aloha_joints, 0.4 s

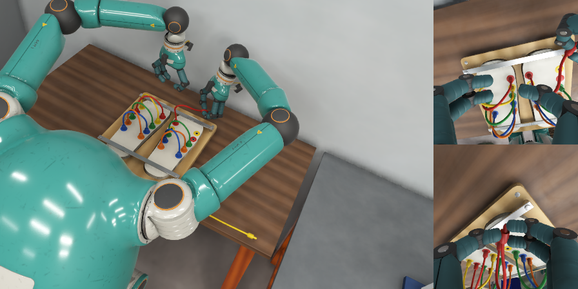R joints 126 56 -88 79 -60 84 -2, 558 -102 851, -20 20 -96, -64 -77 -2, 5, tips 0 -14 129, 12 9 131, -12 8 130. L joints 134 45 -81 82 -74 94 -39, 545 26 919, 0 0 -100, -27 -96 0, 32, tips 0 25 129, 12 -24 131, -12 -24 131. Torso joints 328. Base. Camera -280 -398 1752, 62 17 -76, 43 -89 15
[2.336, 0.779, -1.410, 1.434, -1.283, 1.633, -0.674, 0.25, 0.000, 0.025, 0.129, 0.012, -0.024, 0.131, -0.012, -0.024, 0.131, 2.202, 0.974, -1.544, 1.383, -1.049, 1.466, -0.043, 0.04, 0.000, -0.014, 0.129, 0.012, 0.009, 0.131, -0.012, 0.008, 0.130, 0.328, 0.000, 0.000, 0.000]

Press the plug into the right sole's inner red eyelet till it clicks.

[2.335, 0.779, -1.410, 1.433, -1.284, 1.633, -0.675, 0.25, 0.000, 0.025, 0.129, 0.012, -0.024, 0.130, -0.012, -0.023, 0.131, 2.182, 0.957, -1.534, 1.352, -1.039, 1.464, -0.094, 0.00, 0.000, -0.008, 0.126, 0.012, 0.005, 0.128, -0.012, 0.003, 0.127, 0.328, 0.000, 0.000, 0.000]
